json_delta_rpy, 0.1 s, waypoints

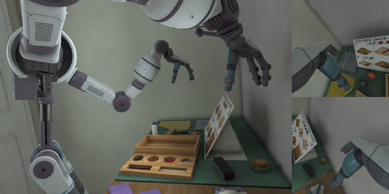R 620 -572 379, -2 2 -100, 100 -2 -2, 119, tips 21 -14 152, 30 130 154, 6 130 155. L 768 39 369, 0 0 -100, -100 0 0, 119, tips 21 13 152, 30 -130 154, 6 -130 154. Base. Camera 72 -1059 475, 36 92 -15, 92 -38 -13

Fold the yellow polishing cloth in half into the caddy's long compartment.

{"right": {"position": {"x": -28.3, "y": 12.2, "z": -18.0}, "rotation": {"roll": 1.8, "pitch": 1.3, "yaw": 0.7}, "thumb": {"thumb_x": 0.0, "thumb_y": 0.1, "thumb_z": 0.0}, "index": {"index_x": 0.0, "index_y": -0.1, "index_z": 0.0}, "middle": {"middle_x": 0.0, "middle_y": -0.1, "middle_z": 0.0}}, "left": {"position": {"x": 0.4, "y": 0.2, "z": 1.8}, "rotation": {"roll": 0.2, "pitch": -0.1, "yaw": 0.0}}, "base": {"forward": 0.2, "left": 0.3, "turn_left": 0.0}}
